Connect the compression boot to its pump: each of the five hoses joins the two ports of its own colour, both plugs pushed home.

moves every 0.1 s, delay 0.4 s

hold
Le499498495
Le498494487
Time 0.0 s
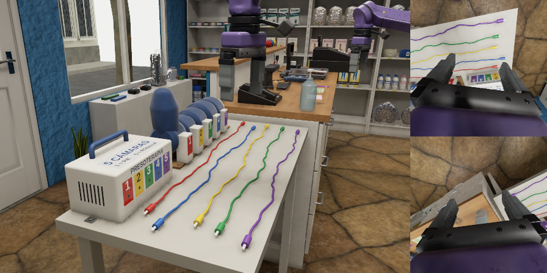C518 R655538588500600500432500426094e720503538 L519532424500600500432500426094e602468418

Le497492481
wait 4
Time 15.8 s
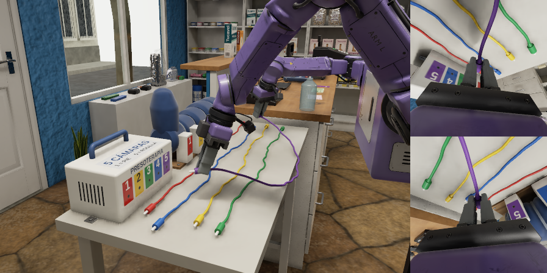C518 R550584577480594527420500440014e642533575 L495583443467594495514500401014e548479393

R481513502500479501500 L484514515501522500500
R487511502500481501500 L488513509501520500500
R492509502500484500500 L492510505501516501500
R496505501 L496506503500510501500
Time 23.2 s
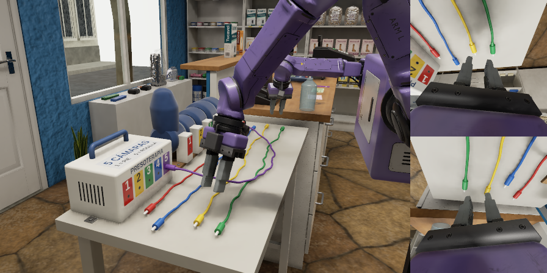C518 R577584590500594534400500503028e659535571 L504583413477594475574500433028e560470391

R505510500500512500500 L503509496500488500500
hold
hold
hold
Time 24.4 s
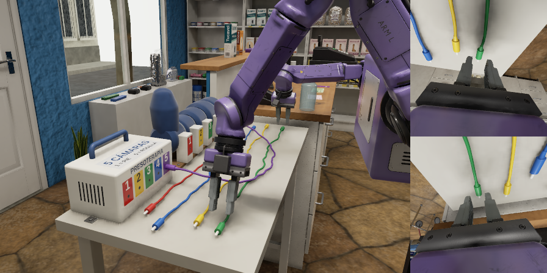C518 R584592592512594532407500536028e661536570 L508592407487594469593500462028e557473397

R501513500 L500513500
R501507500500500500500
hold
hold
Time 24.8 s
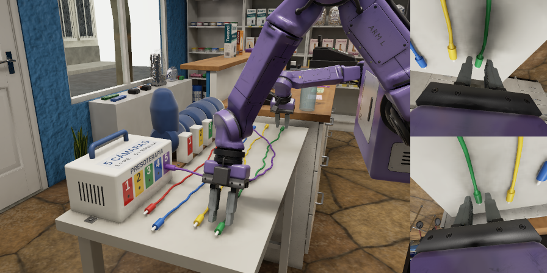C518 R584600592513594532407500537028e660536571 L508600406488594468593500463028e552477402

R500500500500500500472 L500500499500500500472
hold
hold
L500500500
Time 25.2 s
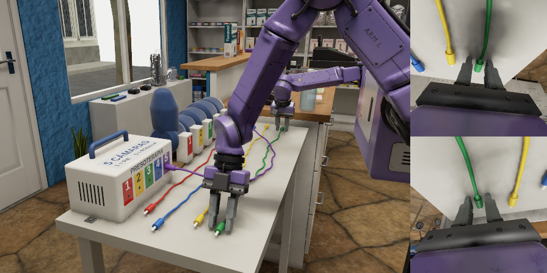C518 R584602592513594532407500537028e660536571 L508602406487594469593500463028e552478403

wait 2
R500492500 L500496500
R499483500 L500491500e503495493
R498471499500496500500 L500483500500505500500e508490488
R495463496500490500500 L499478501500510500500e512487484
R487460489500484500500 L497474502500516500500e515485480
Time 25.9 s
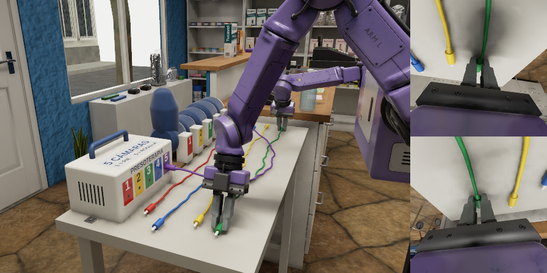C518 R584602592513594532407500537014e660536571 L508602406487594468593500463014e552478403

R478462480500480500500 L495472504500519500500e515486477
R468473471500479499500 L491472507500522500500e513488476
R462485466500478499500 L488475511500522500500e508492477
R459494463500478500500 L483480516500523500500e502497481
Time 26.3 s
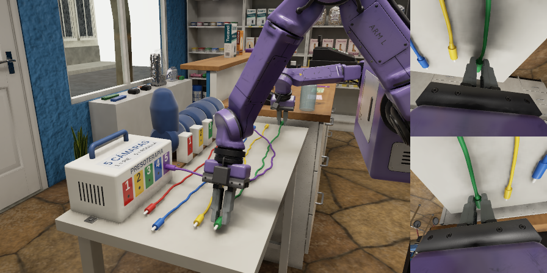C518 R583592592510594533405500531014e661536570 L507596406485594469590500456014e555474398

R458499462500477500500 L480484520500523500500e496502484
R458500462499478501500 L479490522500523500500e491506488
R458501462499478500500 L478494523500522500500e487508490
R458500462499478501500 L477498523500522500500
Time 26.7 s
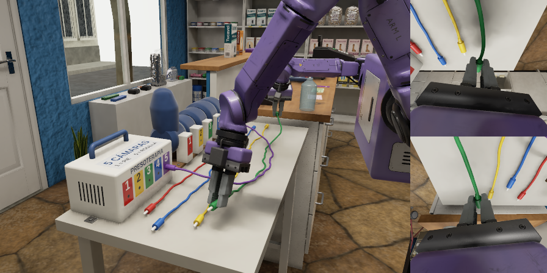C518 R572583581502594534400501505014e652533573 L504587409477594475575500434014e559470390

R458500461500477501500 L477499523500522500500
R458500461500478501500e461497501 L477501524500523500500
R459500461500478500500 L477501524501523500500
R459500461499478500500 L477502524501523500500
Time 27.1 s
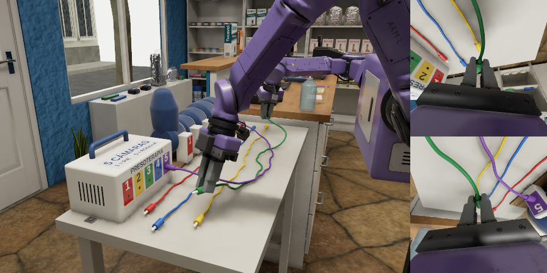C518 R558583570494594534402501481014e642531575 L498583416472594480557500417014e556472387

R458500461499477500500 L477502523501523500500
R458501462499478501500 L477505522500522500500
R458502463500478501500 L477507521500522501500e479521491
R460505468500478501500 L479509518500522501500e480523490
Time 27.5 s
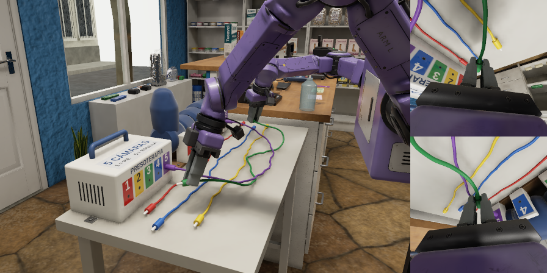C518 R544583556485594531411501455014e627530576 L489583424468594489531499405014e550476384

R463508474500478501500 L482511514501523500500e482523487
R470513484499478501500 L486512511501523500500e485521487
R476515493500478501500 L490511508501522500500e486520485
R483514500500481500500 L493509506500520501500
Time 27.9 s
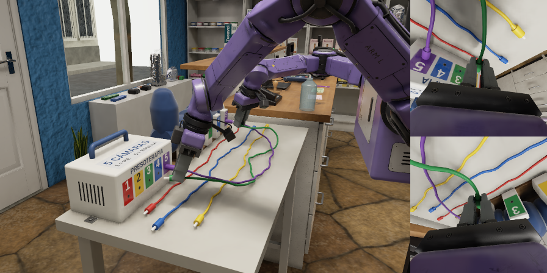C518 R529583542477594525427500432014e612528573 L481585433466594498504499400014e543483382

R489512502500484500500 L496507504500516500500
R494507502500490500500 L497504502500510500500
hold
hold
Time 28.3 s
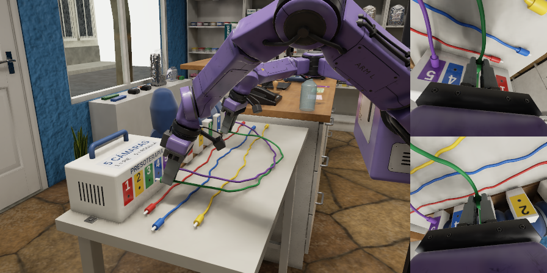C518 R516588534470594517451500413014e603530569 L475589437467594509473500404014e536492376

hold
hold
R499500503 L498499499
R497500506 L495499499
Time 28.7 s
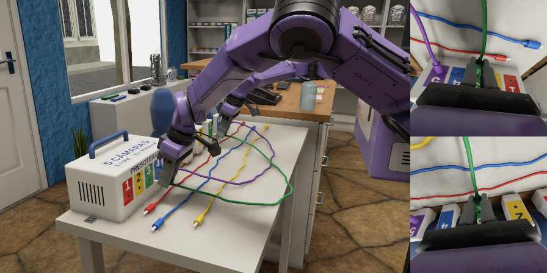C518 R514591535469594513462500408014e603531570 L474591438469594513462500408014e535495375

R495500507 L493499499
R494500506e499505500 L493499501
R493500504e498503499 L492499503
R492500504e495504498 L492499504
R490499504e496500498 L490500504
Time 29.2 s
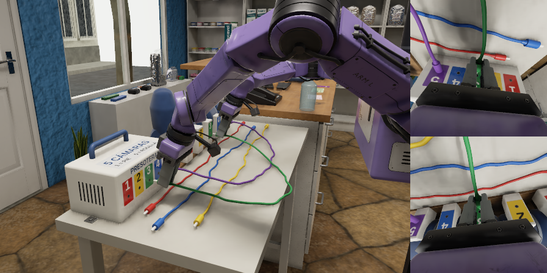C518 R513591536469594513462500408014e603531570 L473591438469594513462500408014e535495375

R490499505 L490500504
R491500504500500501500 L491500504
L493500503501500501500
hold
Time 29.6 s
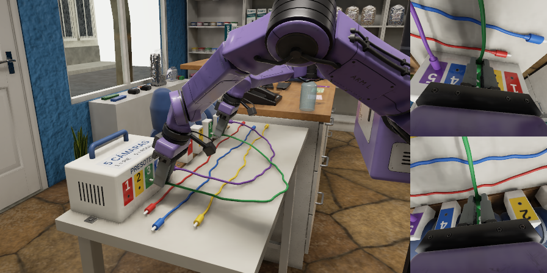C518 R511591538469594513462500408014e602532569 L470590438469594513462500408014e534496376

hold
hold
R488501505 L489501505
R482502508 L483502508
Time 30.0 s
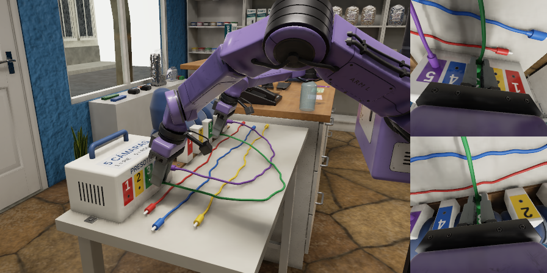C518 R509591538470594513461500408014e601532568 L469590439469594512462500408014e533498377

R479502509 L479502509
R478503510 L478503510
R479503509
R483503507 L484502507
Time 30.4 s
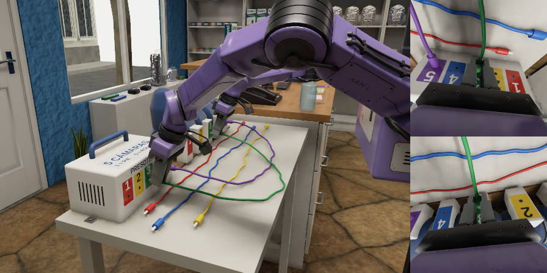C518 R509591538470595513461500408014e600532568 L468590439470594512462500408014e533498377

R489501504 L490501505
R496500502 L496500502
R500500500 L500500500e505493490
R503500499 L503499499
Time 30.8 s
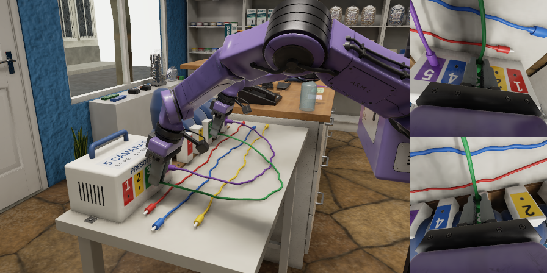C518 R508591539471595512461500408014e598532567 L467590440471595512462500408014e531501379

R503500499 L503499499
R503499499 L503499499
hold
R503499499
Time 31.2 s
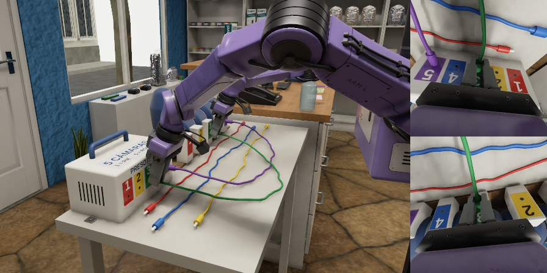C518 R508591539469594513461500408014e600532568 L467591440469594512462500407014e532498378

hold
R502499499500500500500 L502499499 B500500500
hold
L502499499500500500500
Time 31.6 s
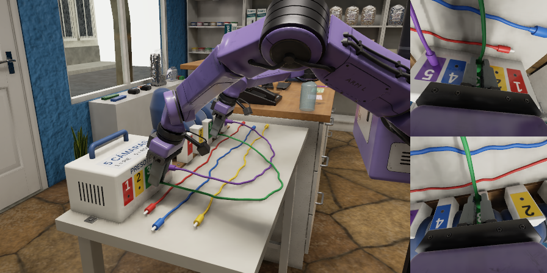C518 R508591539468594513462500408014e601532569 L467591440468594513462500407014e533498376

hold
R501499500 L501499500
hold
hold
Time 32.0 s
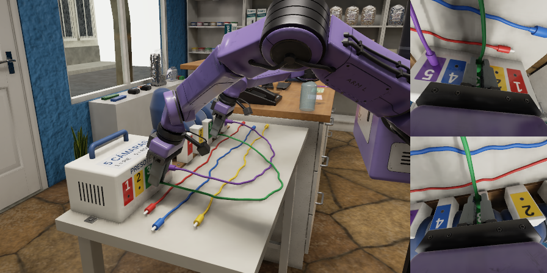C518 R508591539468594513462500408014e601532568 L467591440468594513462500408014e533498376

hold
R501499500500500500514 L501499500500500500514
hold
hold
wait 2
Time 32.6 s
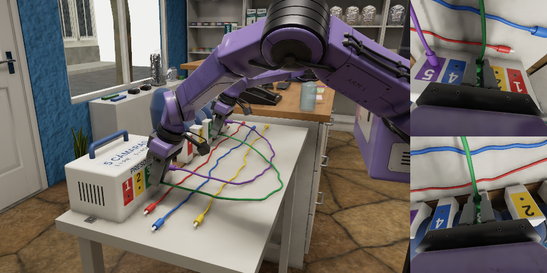C518 R508591539468594513462500408014e601532568 L467591440468594513462500407014e533498377

hold
L500500499
R502497499 L501499499
R505491497 L503496498
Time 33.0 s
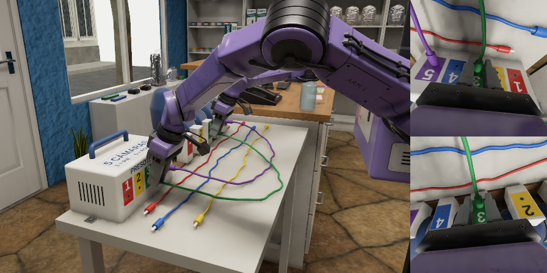C518 R508591539468594513462500408028e601532568 L467590440468594513462500407028e533498377

R508483498500503500500 L505492498500498500500
R511476499500508500500 L505487497500493500500
R515474507500514500500 L505484496500487500500
R520476516500519500500 L505483494500482500500
R524483525499521499500 L505483492500479500500
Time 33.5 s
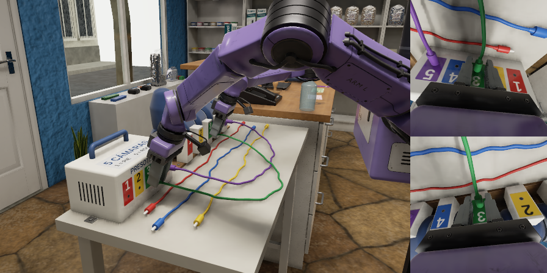C518 R508590539468594513462500408028e601531569 L468590439468594513462500408028e533498376

R526491531499522499500 L505483490500477500500e512483509
R525497534500522499500 L505486486499477500500
R525500535500523500500 L504489482499478500500
R524500535501523500500 L503493480500478500500
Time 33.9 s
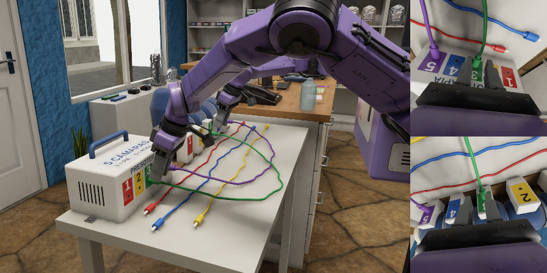C518 R513581541470594518449500414028e604527570 L469585438467594509474500403028e536493377

R525501534500523500500 L502496479500478500500
R525502534500522499500 L502499479500478500500
R524502535500522499500 L501501479500478499500e504495506
R524501535500522500500 L501503479500478499500e502497506
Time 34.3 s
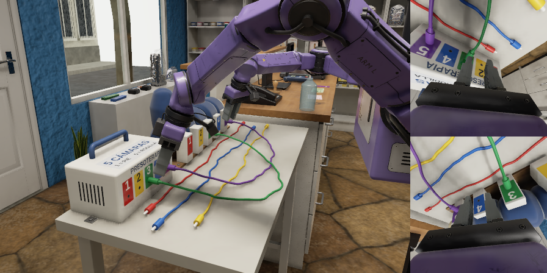C518 R522579552476594524427500431028e612526573 L471580433465594499502500400028e540487381

R524502535500522500500 L501505479500478500500e501498507
R525501534500522500500 L501508480499478500500e500499510
R525502534501523499500 L502510481500478500500
R525503534501523499500 L501512483500478500500
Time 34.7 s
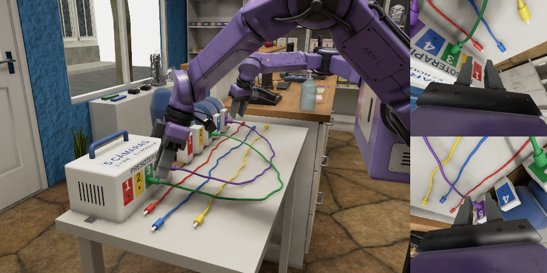C518 R531579565484594530411499454028e620527575 L472579426467594490529500404028e543483383

R524506534501522500500 L501514484500478500500
R523510532500522500500 L501516486500478500500
R521517530500522500500 L501516489500478500500
R517522524500522499500e502508501 L501516491500478500500
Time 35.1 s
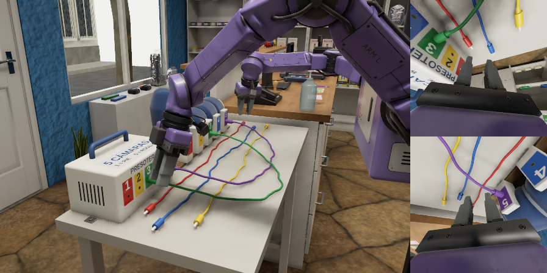C518 R541580579494594533401500484028e627528576 L472582418472594481557500418028e543483387

R513524518500522500500e498510501 L500515493499478500500
R508522511500521500500e494508500 L501513494500480500500
R505517507500518500500 L501509496500482500500
R503511503500512500500 L501505497500488500500
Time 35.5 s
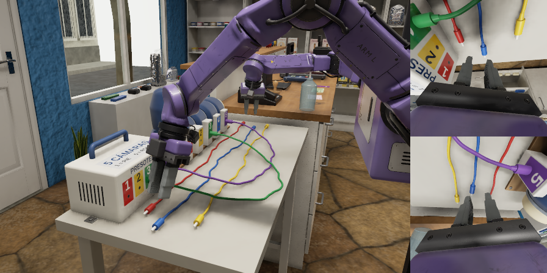C518 R548583589502594534400500508028e631529576 L473587414477594475575500434028e542485391

R502505501
hold
hold
R500501500 L500501500500500500500
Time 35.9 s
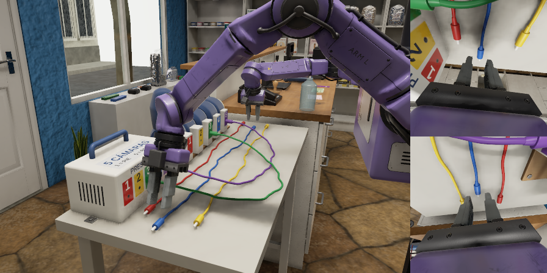C518 R552592594512594531407500536028e629532576 L473592411485594469591500458028e539489397

R500508501 L500508499e496505498
R500516501501501500500 L500517498500499500500
R500521501 L500522498
R500521501 L500522499500499500500
